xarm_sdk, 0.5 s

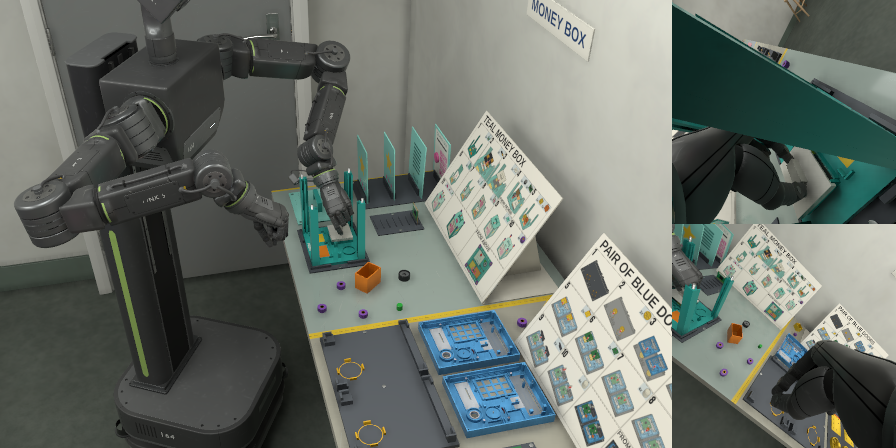R 429 -328 257, 0 0 -100, 88 48 0, 0, tips 11 34 104, 16 42 105, 5 37 57, -8 35 50, -18 34 46. L 454 42 41, 28 13 -95, -47 88 -2, 15, tips 15 -17 105, 17 -52 105, 6 -38 53, -9 -36 47, -19 -35 43. Base. Camera 893 -1364 1092, -25 78 -58, 96 29 -2
right.set_servo_cartesian([429.4, -327.6, 257.2, 179.8, -0.1, 118.7])
right.set_gripper_position(0)
right.move_thumb(11.4, 33.9, 104.0)
right.move_index(15.6, 42.4, 105.4)
right.move_middle(5.4, 36.9, 56.9)
right.move_ring(-8.2, 34.7, 50.3)
right.move_little(-18.0, 33.8, 45.7)
left.set_servo_cartesian([454.0, 41.6, 40.7, -178.9, 18.1, -151.3])
left.set_gripper_position(160)
left.move_thumb(14.8, -17.1, 104.7)
left.move_index(17.3, -51.7, 105.4)
left.move_middle(5.8, -38.1, 52.7)
left.move_ring(-8.8, -36.1, 47.3)
left.move_little(-18.6, -35.1, 42.8)
base.move(0.0, 0.0, 0.0)

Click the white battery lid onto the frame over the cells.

right.set_servo_cartesian([429.9, -327.9, 256.6, 179.8, -0.1, 118.7])
right.move_thumb(12.3, 37.1, 103.0)
right.move_index(15.0, 38.6, 104.1)
right.move_middle(5.5, 36.9, 57.0)
right.move_ring(-8.2, 34.6, 50.3)
right.move_little(-17.8, 33.8, 45.9)
left.set_servo_cartesian([451.2, 40.7, 36.0, -179.8, 17.2, -152.2])
left.set_gripper_position(224)
left.move_thumb(14.5, -11.9, 104.7)
left.move_index(17.8, -58.2, 106.0)
left.move_middle(5.8, -38.1, 52.6)
left.move_ring(-8.9, -36.3, 47.2)
left.move_little(-18.4, -35.1, 42.7)
base.move(0.0, -0.2, 0.0)
